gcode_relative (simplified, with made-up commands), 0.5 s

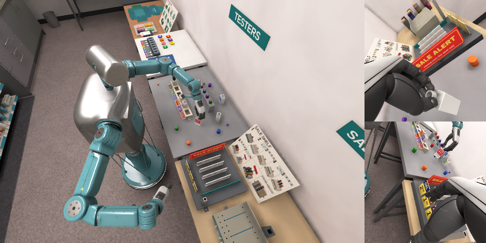R 280 -484 188, 0 0 -100, 51 86 0, 96, tips 15 -12 123, 21 106 124, 4 106 125. L 542 22 157, 1 1 -100, -40 92 0, 10, tips 16 -32 124, 24 -58 125, 6 -57 126. Base. Camera 380 -660 1114, 3 56 -83, 100 -9 -2

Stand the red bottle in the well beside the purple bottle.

T2 G91 G1 X-50.4 Y106.3 Z-1.3 A0.2 B-0.1 C-26.1 S0.0
